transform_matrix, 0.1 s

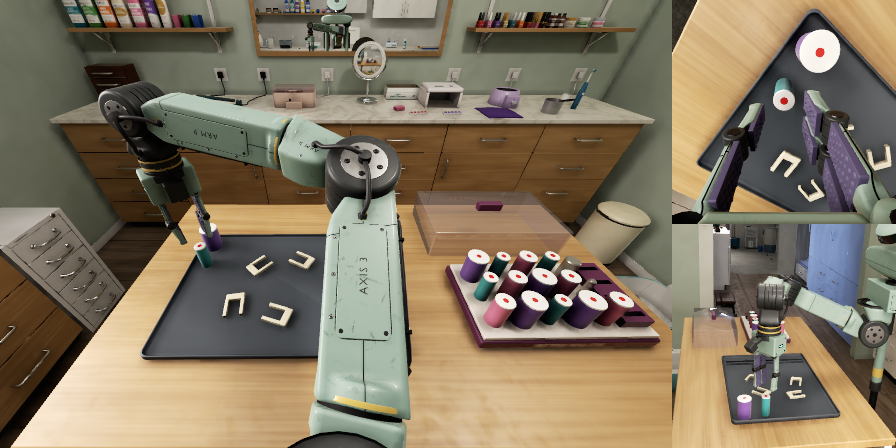R 665 311 111, 0 0 -100, 65 -76 0, 37. Base. Camera 242 1 473, 78 1 -63, 1 -100 0
matrix: 0.763 0.646 0.000 0.665 0.646 -0.763 -0.004 0.311 -0.003 0.003 -1.000 0.111; gripper: 0.037
base: 0.000 0.000 0.000

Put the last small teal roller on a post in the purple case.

matrix: 0.763 0.646 0.002 0.666 0.646 -0.763 -0.002 0.310 0.000 0.002 -1.000 0.099
